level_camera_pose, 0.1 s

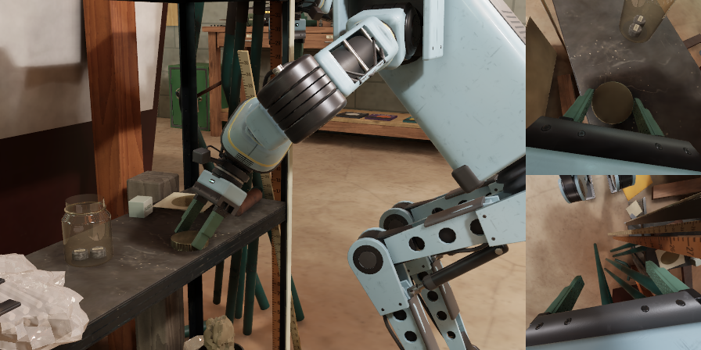R 60 112 1453, 0 100 0, -48 0 -88, 110. L -134 384 1025, -53 79 -31, -51 0 86, 68. Camera 401, 0 25 97, 100 0 0
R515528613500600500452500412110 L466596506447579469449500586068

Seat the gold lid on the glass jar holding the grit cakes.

L466596506447579469449500586059
